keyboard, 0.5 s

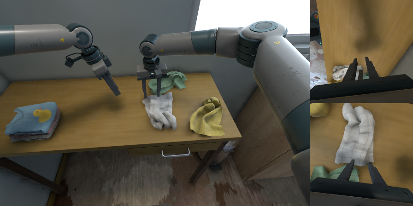R -15 546 531, 0 100 0, -99 0 -16, 54. L -176 478 493, 28 96 1, -43 11 90, 32. Base. Head -5 49. Camera 1418, 0 76 66, 100 0 0

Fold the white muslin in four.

R> f14
